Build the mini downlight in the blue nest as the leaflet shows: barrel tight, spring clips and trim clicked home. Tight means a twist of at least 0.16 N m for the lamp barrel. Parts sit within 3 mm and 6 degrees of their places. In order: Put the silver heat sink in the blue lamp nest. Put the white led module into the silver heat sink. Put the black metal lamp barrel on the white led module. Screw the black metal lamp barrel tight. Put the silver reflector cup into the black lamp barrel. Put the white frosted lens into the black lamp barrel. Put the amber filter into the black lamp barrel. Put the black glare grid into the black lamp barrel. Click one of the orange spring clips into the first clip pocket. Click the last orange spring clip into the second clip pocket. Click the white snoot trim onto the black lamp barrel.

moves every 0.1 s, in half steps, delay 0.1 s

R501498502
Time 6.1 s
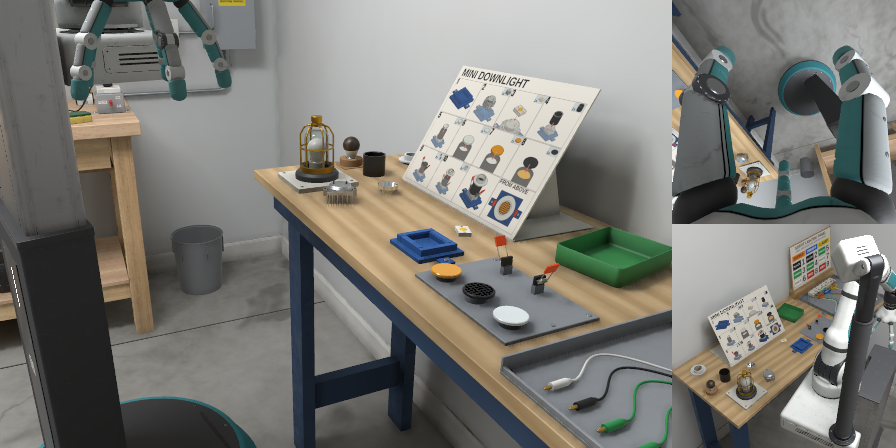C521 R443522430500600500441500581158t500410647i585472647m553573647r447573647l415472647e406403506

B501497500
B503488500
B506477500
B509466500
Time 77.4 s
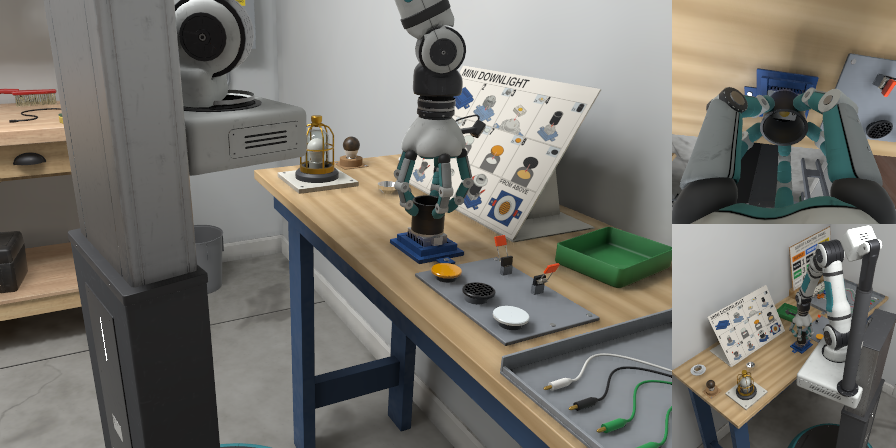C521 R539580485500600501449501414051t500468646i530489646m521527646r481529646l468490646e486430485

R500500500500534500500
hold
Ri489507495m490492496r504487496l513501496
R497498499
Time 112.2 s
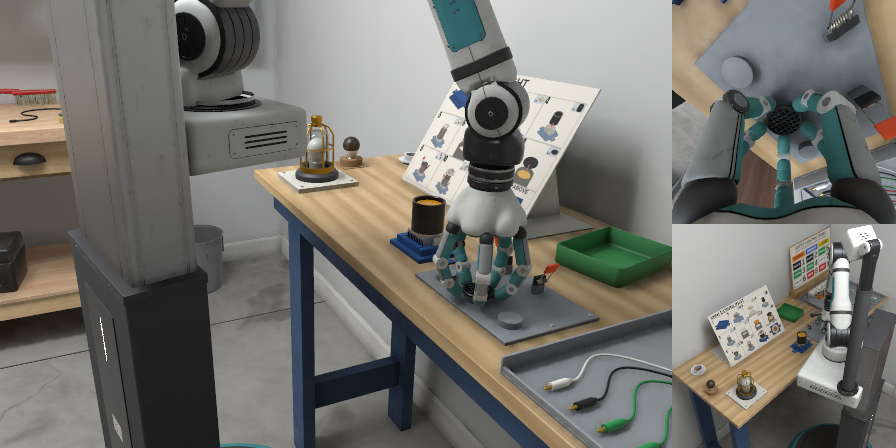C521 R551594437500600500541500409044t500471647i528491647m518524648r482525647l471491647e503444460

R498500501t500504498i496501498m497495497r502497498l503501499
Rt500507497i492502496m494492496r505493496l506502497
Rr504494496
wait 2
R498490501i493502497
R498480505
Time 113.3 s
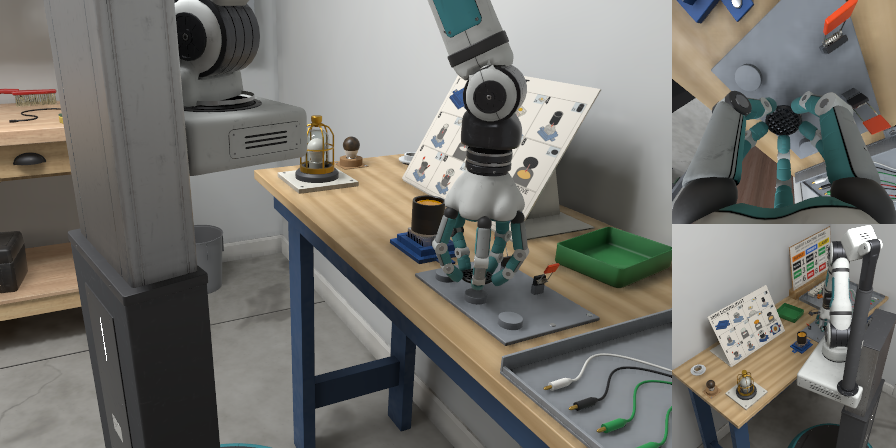C521 R550588443500600500541500409042t500472647i527491647m517523647r482524647l472491647e497438466

R478432587
R476432595
R472442601
R469458605
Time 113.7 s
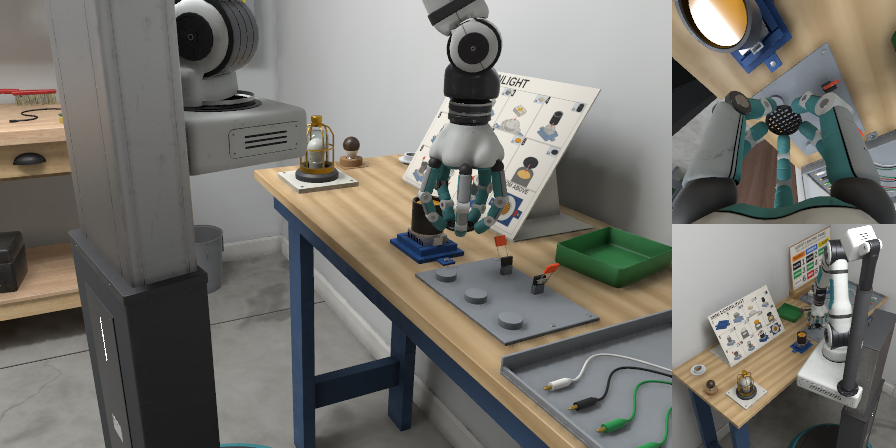C521 R546573462501600499541499409042t500472647i527491647m516523647r482524647l472491647e483429478

R472478597
R477492583
R485504562
R492508539
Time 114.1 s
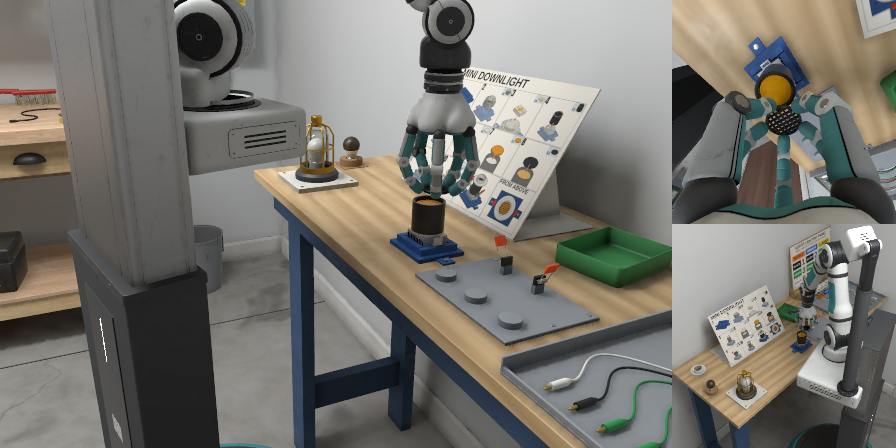C521 R540569482500600499541499409042t500472647i527491647m516523647r482524647l472491647e476427485

R495508518
Rm496492497r505495498
hold
hold
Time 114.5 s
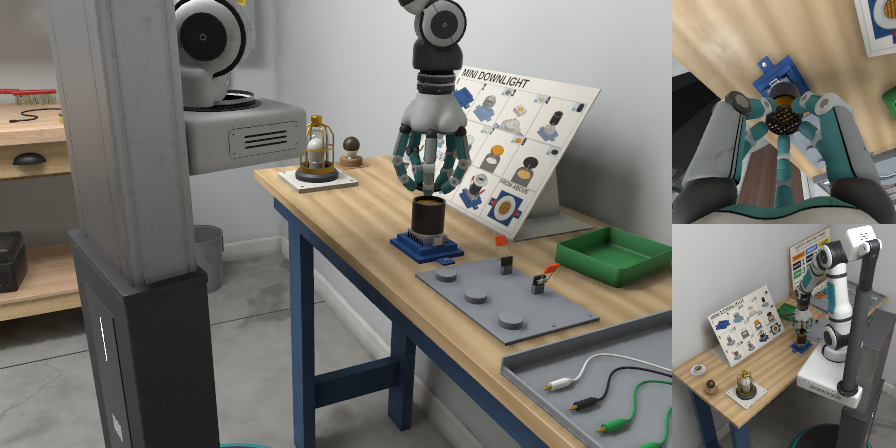C521 R539571485500600500541500409042t500472647i527491647m517523647r483524647l472491647e477427485

hold
hold
R501500497
hold
hold
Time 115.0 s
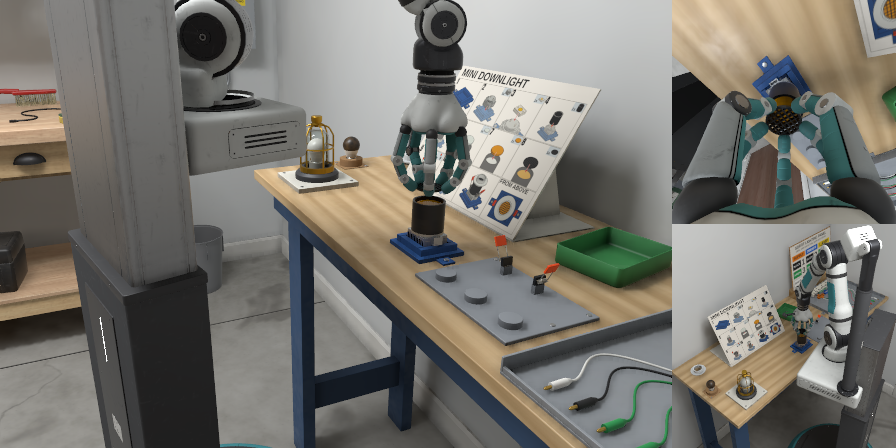C521 R539571485500600500541500409042t500472647i527491647m517523647r483524647l472491647e477427485

Rm495493497r504494497l507501497
hold
hold
R499508498
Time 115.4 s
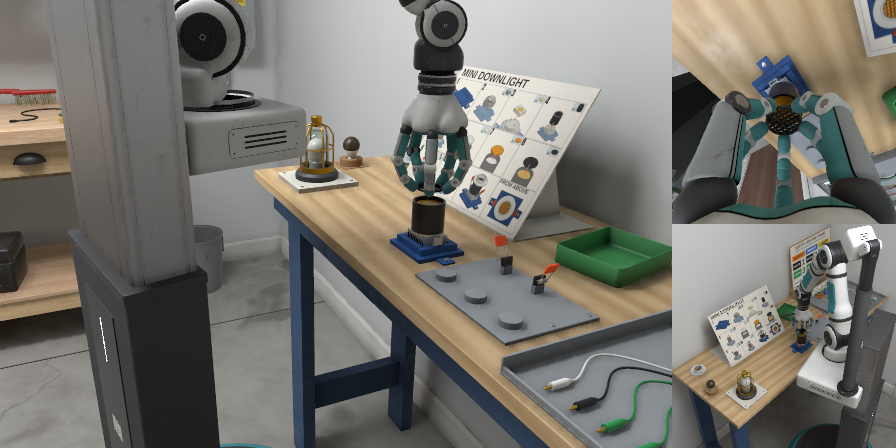C521 R539571485500600500541500409042t500472647i527491647m517523647r483524647l472491646e477427485

R499518498
R499520498
R499516498
R500508500
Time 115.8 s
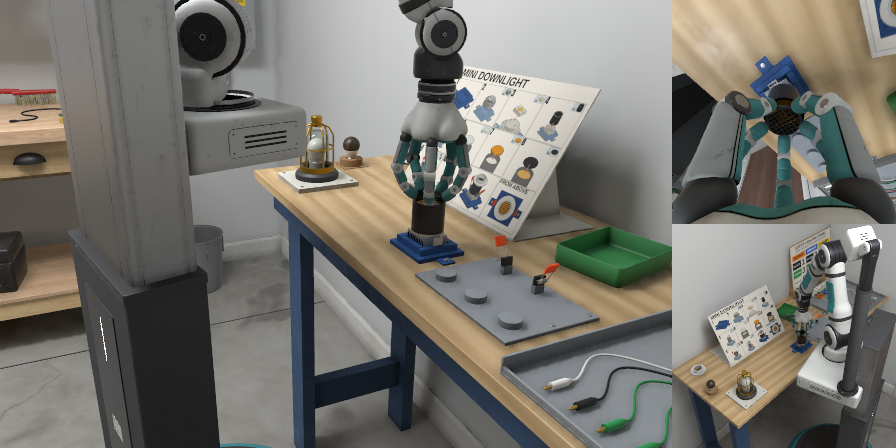C521 R539575485500600500541500409042t500472647i527491647m517523647r483524647l472491646e481428485

R498502501
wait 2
Rt500505498i495502498m497494497r503496498l504501498
R499500498t500502499i498501499m499498499r501499499l501500499
Rt500499500i501500500m500501500r500501500l499500500
hold
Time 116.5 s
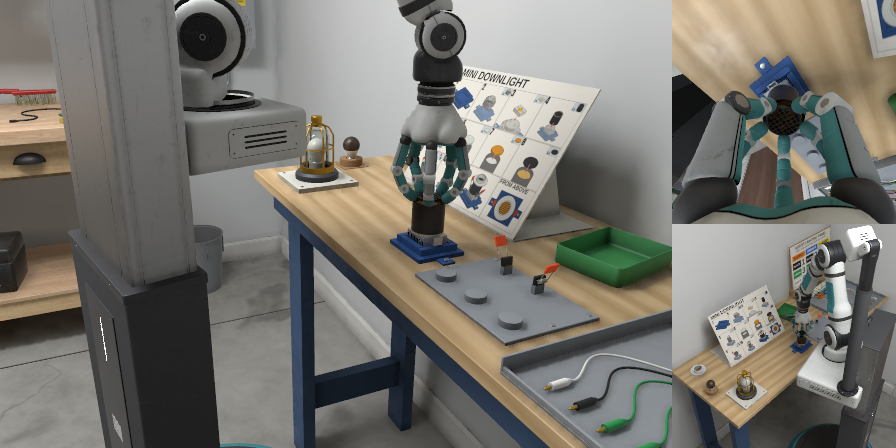C521 R539575485500600500541500409044t500471647i527491647m517524647r482525647l471491646e481429485

Rt500499500m501501500r500501500
Rt500499500i501499500r499501500l499499500
Rt500497500i503499500m502502500r498502500l497499500
Rt500494500i506498500m504505500r497504500l494498500
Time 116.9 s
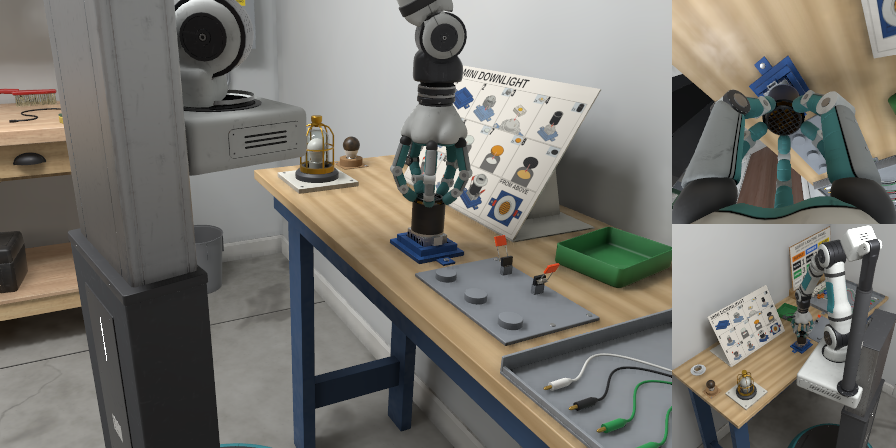C521 R539575485500600500541500409047t500469647i529491647m518525648r481526647l470490646e481429485

Rt500495499i505498499m503504499l495499500
Rt500498499i503499500m501502499r499501500l498499500
hold
Rl501500500
hold
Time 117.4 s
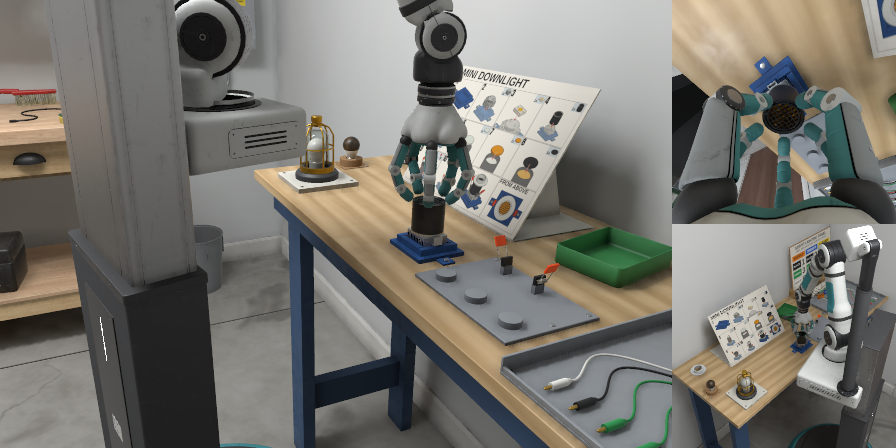C521 R539575485500600500541500409054t500465646i534489647m521529647r479528647l467489646e481429485

hold
R503492497497500499500t500503500i496501500m498497500r502497500l502501500
R512484492495500498500t500507500i492502500m496494500r504494500l506502500
R528476485487500495500t500510500i490503500m494492500r506492500l509503500
R543476474478500490500t500511500i489504499m493491500r507491500l510503500
R558480464469500486500t500511500i494502499m493491499r507491499l511504500
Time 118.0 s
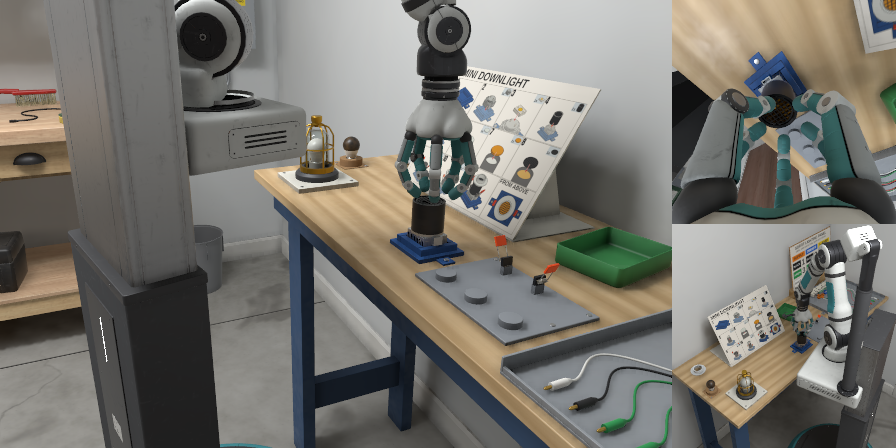C521 R544571482503600493541492409039t500473647i526491647m516523647r484522647l473491647e480428486

R566488456464502484500t500505500i494502500m497495500r504495500l505502500
R563500455464500484500t500504500i495501500m498496500r503496500l505502500
R554510460466500485500t500502499i496501499m498497499r502497499l503501499
R537514470475500489500t500505498i494502497m496494497r504494497l507502497
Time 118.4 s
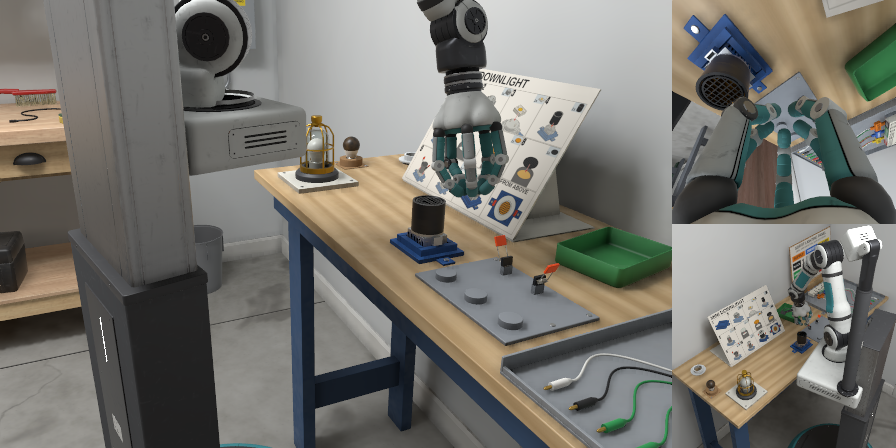C521 R557570473513594469538466414022t500481647i519494647m512516647r489515647l481494647e488431488

R519514480485500491500t500499500i499500500m500499500r500499500l501500500
R506510489t500499501i500500501r499501501l500500501
R500502496m501502501
hold
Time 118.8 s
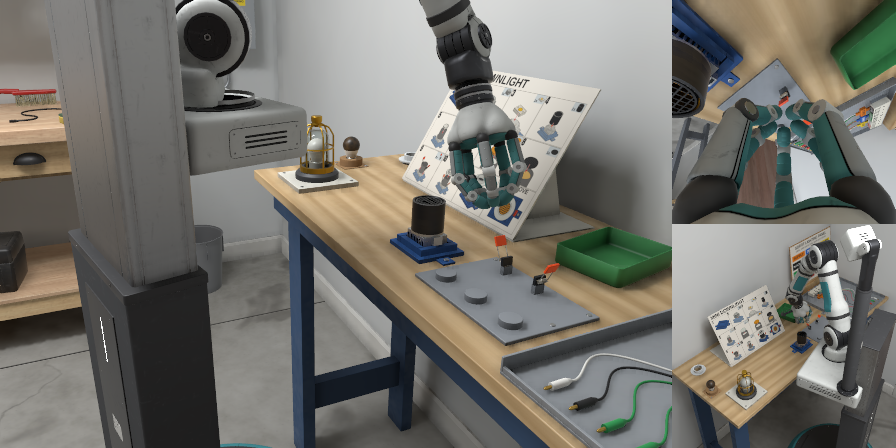C521 R562573469518590460536456418019t500482646i517494646m511514646r490514646l483495646e492433489

hold
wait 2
R499514494
R501528488
R505540482
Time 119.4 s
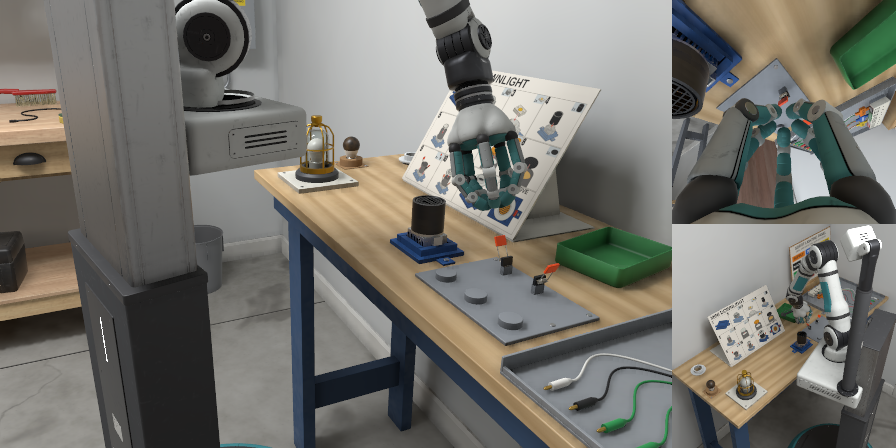C521 R562575468518590460536456418020t500482647i517494647m510514646r490514647l483495647e494435489

R506544480
R505538482
R503528488
R502518490
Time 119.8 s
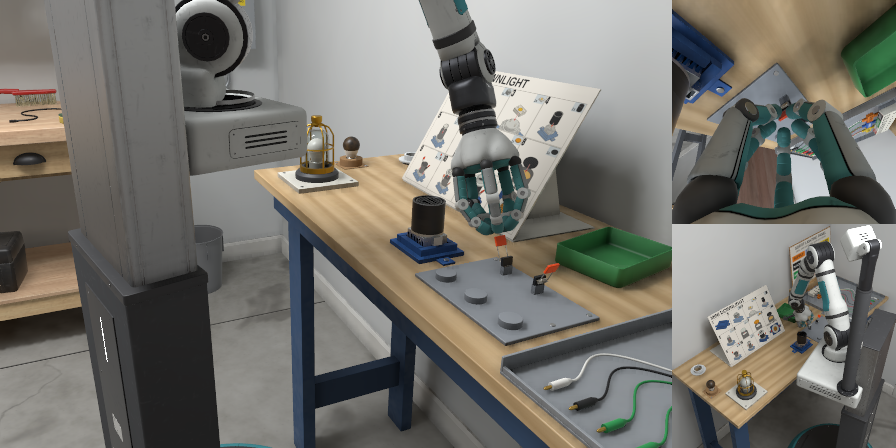C521 R563583465518590460536456418020t500482647i517494647m510514646r490514647l483495647e502439487

R500514491
hold
R499502498
hold
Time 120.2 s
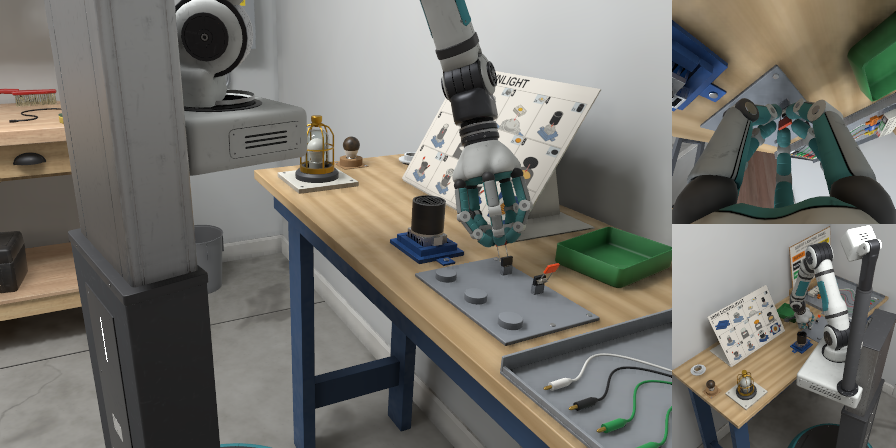C521 R564586463518590460536456418020t500482647i517494647m510514646r490514647l483495647e504440487

hold
Rt500502500i498501500m499499500r501498500l502500500
Rt500505500i495502500m498497500r503496500l505501500
Rt500505500l505502500
Rt500505500i495502500m497496501r504495500l505502500
Rt500505500i499500499m497496500r501499499l501501499
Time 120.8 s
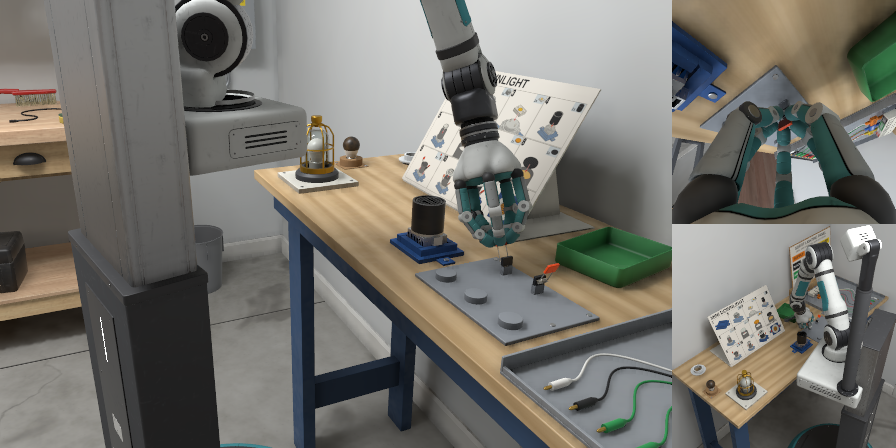C521 R564586463518590460536456418013t500486647i514495647m509512647r492512647l486495647e504440487

Rt500505500m500499500
Rt500506500
Rt500506499
Rt500506496i490504495m493491495r506492495l510503495
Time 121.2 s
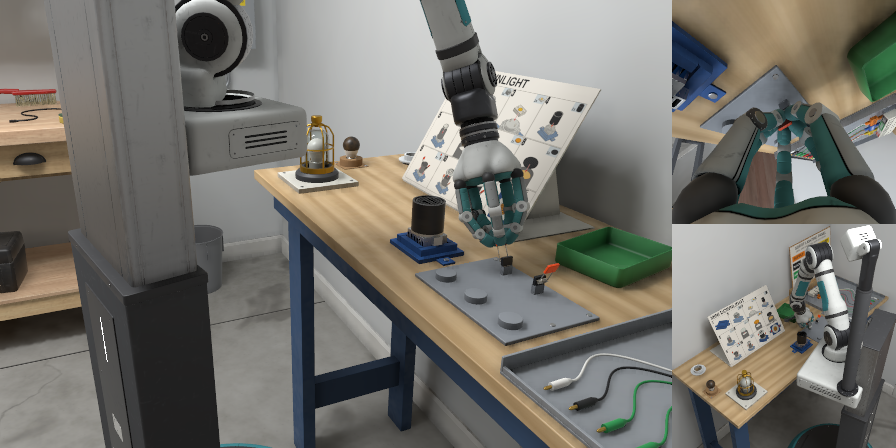C521 R564586463518590460536456418009t500492648i514495647m508512647r492512647l486495647e504440487

Rt500513489i478507486m486481485r513481486l521507486
Rt500521483i468510475m480472474r519473475l532510475
Rt500522482i467511472m480471472r520472473l533512472
Rm481472473r519473473l531513474
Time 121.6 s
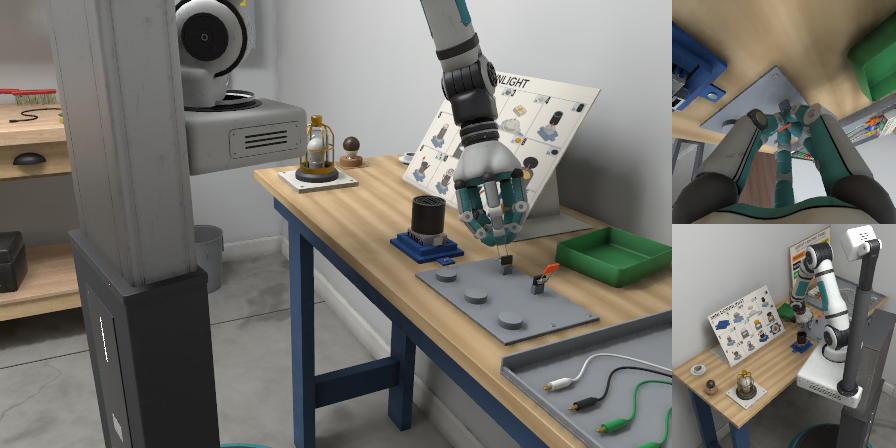C521 R564586463518590460536456418002t500495645i511495646m505509646r494509645l490495645e504441487

Rt500521484i469512474l530512474
hold
Ri470512474
hold
R497496499
R496488502
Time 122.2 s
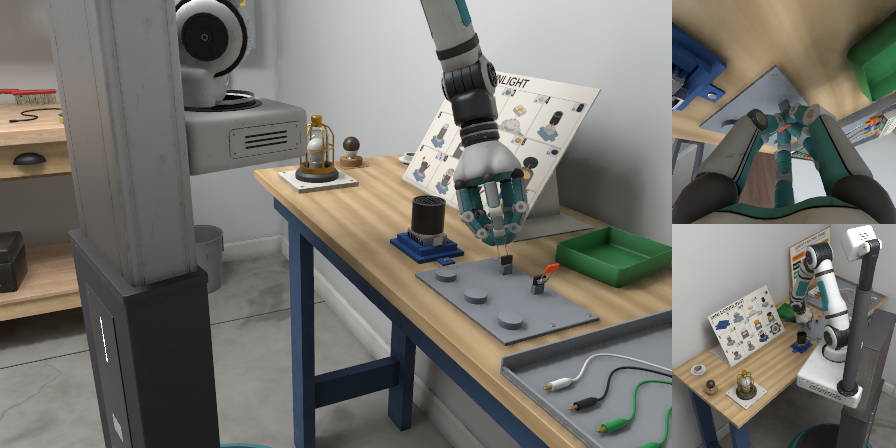C521 R564586463518590460536456418002t500495644i511495645m505509646r494509645l490495645e504440487

R496480502
R495474504
R493470508
R487460519
